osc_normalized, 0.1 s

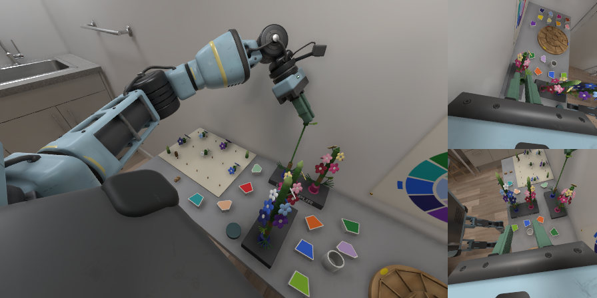R 463 -91 329, -8 67 -73, 99 12 0, 42. L 626 176 277, 11 -67 -73, -98 -18 1, 12. Base. Head 44 42. Camera 177 58 522, 53 52 -67, 70 -71 0

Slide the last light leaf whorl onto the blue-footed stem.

[0.000, 0.000, 0.000, 0.000, 0.000, 0.000, 0.24, 0.000, 0.000, -0.104, 0.000, 0.000, 0.000, 1.00, 0.000, 0.000, 0.000, 0.000, 0.000]
